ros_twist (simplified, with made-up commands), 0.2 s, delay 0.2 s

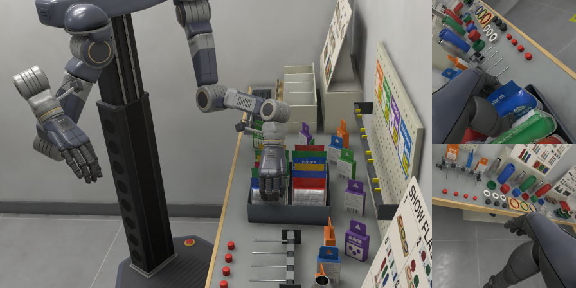R 291 -446 1108, 0 -1 -100, 100 0 0, 96, tips 15 -12 123, 21 106 124, 4 106 125, -13 107 122, -28 104 102. L 548 -35 895, 0 0 -100, -47 88 0, 26, tips 15 -26 124, 21 -68 125, 4 -67 125, -12 -67 122, -28 -69 109. Base. Camera 1258 -972 1708, -61 63 -48, 75 65 -9

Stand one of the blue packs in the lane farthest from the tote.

right_twist: {linear: {x: 0.000, y: 0.000, z: 0.000}, angular: {x: 0.00, y: 0.00, z: 0.00}}
right_gripper: {position: 0.096}
right_thumb: {thumb_x: 0.000, thumb_y: 0.000, thumb_z: 0.000}
right_index: {index_x: 0.000, index_y: 0.000, index_z: 0.000}
right_middle: {middle_x: 0.000, middle_y: 0.000, middle_z: 0.000}
right_ring: {ring_x: 0.000, ring_y: 0.000, ring_z: 0.000}
right_little: {little_x: 0.000, little_y: 0.000, little_z: 0.000}
left_twist: {linear: {x: 0.000, y: 0.000, z: 0.000}, angular: {x: 0.00, y: 0.00, z: 0.00}}
left_gripper: {position: 0.014}
left_thumb: {thumb_x: 0.000, thumb_y: -0.010, thumb_z: 0.000}
left_index: {index_x: 0.000, index_y: 0.041, index_z: 0.000}
left_middle: {middle_x: 0.000, middle_y: 0.010, middle_z: 0.000}
left_ring: {ring_x: 0.000, ring_y: 0.012, ring_z: 0.000}
left_little: {little_x: 0.002, little_y: 0.019, little_z: 0.000}
cmd_vel: {linear: {x: 0.000, y: 0.000}, angular: {z: 0.00}}
